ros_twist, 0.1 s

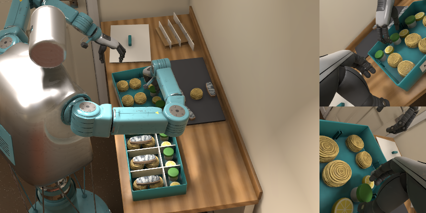R 524 -64 58, 20 -4 -98, 19 98 0, 53, tips 15 14 124, 21 81 126, 3 82 125. L 458 140 118, 0 0 -100, -83 56 0, 63, tips 15 -8 125, 21 -86 125, 4 -86 125. Base. Camera -418 -1138 1386, 47 52 -71, 74 -67 0

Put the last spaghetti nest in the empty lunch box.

right_twist: {linear: {x: 0.064, y: -0.062, z: 0.119}, angular: {x: -0.10, y: 0.14, z: -0.46}}
right_gripper: {position: 0.067}
right_thumb: {thumb_x: 0.000, thumb_y: 0.000, thumb_z: 0.000}
right_index: {index_x: 0.000, index_y: 0.000, index_z: 0.000}
right_middle: {middle_x: 0.000, middle_y: 0.000, middle_z: 0.000}
left_twist: {linear: {x: 0.000, y: 0.000, z: 0.000}, angular: {x: 0.00, y: 0.00, z: 0.00}}
left_gripper: {position: 0.063}
left_thumb: {thumb_x: 0.000, thumb_y: 0.000, thumb_z: 0.000}
left_index: {index_x: 0.000, index_y: 0.000, index_z: 0.000}
left_middle: {middle_x: 0.000, middle_y: 0.000, middle_z: 0.000}
cmd_vel: {linear: {x: 0.000, y: 0.000}, angular: {z: 0.00}}
